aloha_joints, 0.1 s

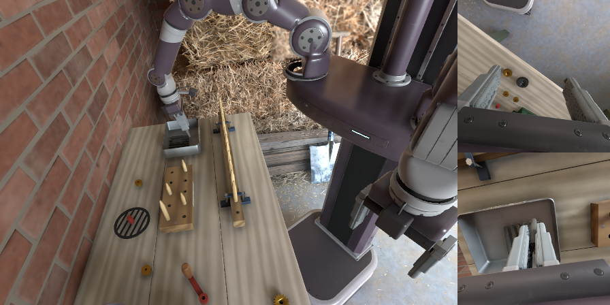R joints 44 57 17 74 -4 42 -14, 362 -497 122, -16 9 -98, 46 89 1, 12. L joints 12 -2 36 119 0 27 -12, 322 245 275, 0 0 -100, 0 100 0, 94. Torso joints 812. Base. Camera 624 290 684, -37 -65 -67, -83 56 -9
[0.216, -0.030, 0.636, 2.071, 0.002, 0.464, -0.218, 1.00, 0.773, 0.990, 0.298, 1.288, -0.066, 0.741, -0.243, 0.13, 0.812, 0.000, 0.000, 0.000]

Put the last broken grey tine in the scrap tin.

[0.216, -0.030, 0.636, 2.071, 0.000, 0.464, -0.216, 1.00, 0.798, 1.034, 0.272, 1.231, -0.083, 0.788, -0.256, 0.00, 0.812, 0.000, 0.000, 0.000]
